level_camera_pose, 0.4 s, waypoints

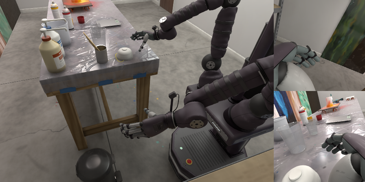R -11 562 1121, -77 61 -19, -33 -14 93, 114, tips 15 -38 129, 21 122 133, 4 122 133, -13 123 128, -30 123 110. L -8 579 482, -59 50 63, 73 1 68, 114, tips 15 24 137, 21 -109 141, 4 -109 141, -13 -110 136, -28 -111 118. Camera 1550, 0 66 75, 100 0 0
R497640530423561481467486593114t500500500i500500500m500500500r500500500l500500500 L498645371441550563573501568114t500500500i500500500m500500500r500500500l500500500

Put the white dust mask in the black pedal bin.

R479655525423561481467486593114l500500499 L498645371441550563574501568114
